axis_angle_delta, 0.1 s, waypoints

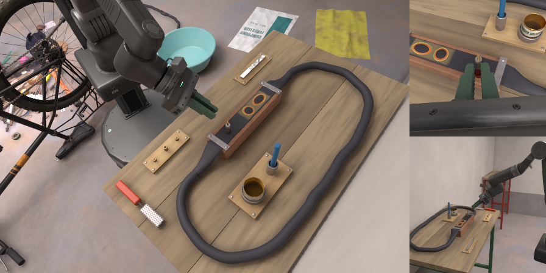R 640 90 930, 61 46 -64, 60 -80 0, 9. Camera 995 -108 1462, -48 23 -84, 57 82 -11

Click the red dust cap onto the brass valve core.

position: 0.0 0.0 0.0; rotation: -0.56 -0.43 0.70 0.7; gripper: 0.0
